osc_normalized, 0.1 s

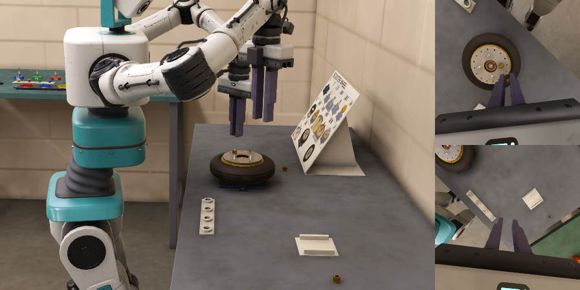R 383 -334 1152, 0 0 -100, 49 -87 0, 24. L 428 77 991, -1 1 -100, -58 82 1, 12. Base. Camera -3 -1583 1486, 21 93 -30, 98 -21 2

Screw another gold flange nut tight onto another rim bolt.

[0.000, 0.000, 0.000, 0.000, 0.000, 0.000, 0.63, 0.038, -0.122, -0.003, -0.004, 0.004, 0.295, 1.00, 0.000, 0.000, 0.000]
